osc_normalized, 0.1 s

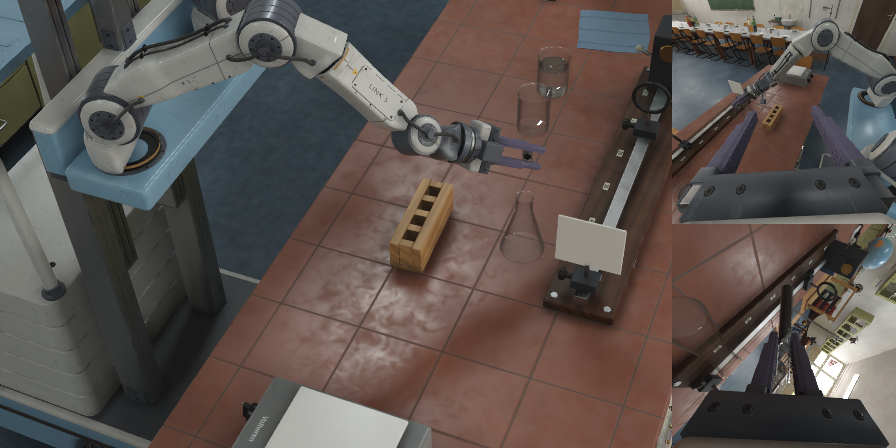R 930 91 158, 66 58 -48, 9 57 82, 18. L 528 297 453, 41 -84 -36, -89 -46 7, 80. Camera 1315 -1310 1411, -36 63 -69, 90 42 -8

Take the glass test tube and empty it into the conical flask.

[0.008, -0.011, -0.022, 0.062, 0.034, -0.031, 0.70, 0.000, 0.000, 0.000, 0.000, 0.000, 0.000, -1.00]
